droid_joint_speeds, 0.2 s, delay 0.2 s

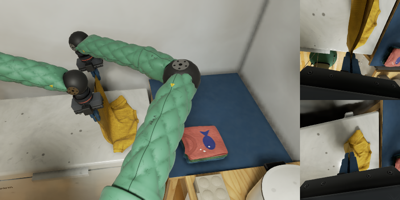R joints 96 28 -102 83 -92 91 -131, 900 -132 208, 2 -22 -98, 11 -97 22, 3. L joints 105 17 -110 110 -83 59 96, 647 -158 208, 3 -22 -98, 10 -97 22, 3. Torso joints 746. Camera 48 -334 945, 69 -5 -73, -4 -100 3

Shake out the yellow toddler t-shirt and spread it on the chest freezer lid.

[-0.14, -0.33, -0.11, -0.16, -0.13, -0.02, 0.22, 1.00, -0.13, 0.34, -0.23, 0.24, -0.33, -0.37, -0.03, 1.00, -0.002]
